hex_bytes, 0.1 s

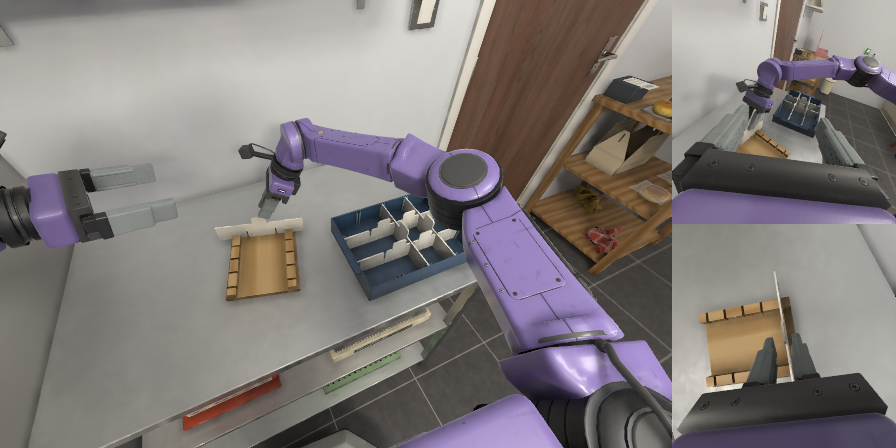R -176 498 503, -48 87 -8, -16 0 99, 24. L -258 268 308, 75 26 61, 64 -3 -77, 94. Base. Camera 606, 0 74 67, 100 0 0

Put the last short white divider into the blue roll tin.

7FD80489980B803807BF7800800800800800800000800800800
